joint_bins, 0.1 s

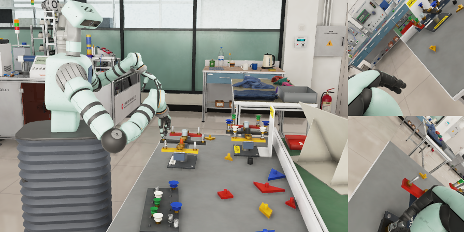R joints 33 39 -27 120 84 -97 30, 422 -116 926, -2 -1 -100, 58 81 -2, 5, tips 14 25 105, 13 48 105, 6 38 52. L joints 5 63 24 122 102 -105 45, 400 412 1038, 0 0 -100, -98 17 0, 81, tips 13 10 103, 18 -89 104, 3 -90 105. Torso joints 274. Base. Camera 252 -1683 1382, 13 96 -23, 99 -13 1

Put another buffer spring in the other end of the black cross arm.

128 128 128 128 128 128 128 19 128 128 128 128 128 128 128 128 128 128 128 128 128 128 128 128 255 128 128 128 128 128 128 128 128 128 128 128 128 128
